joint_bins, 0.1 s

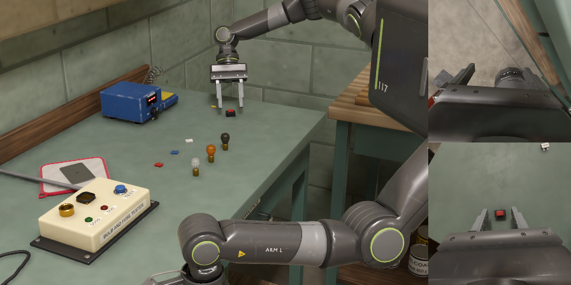R joints -23 85 75 126 -76 -111, 313 -596 936, 12 53 -84, 98 -22 0, 52. L joints 44 9 58 11 -101 6, 641 234 852, 0 0 -100, 0 -100 0, 110. Torso joints 756. Camera 837 962 1576, -26 -87 -42, -95 30 -2

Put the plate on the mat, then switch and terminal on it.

131 124 126 123 127 130 120 128 128 128 128 128 128 255 128
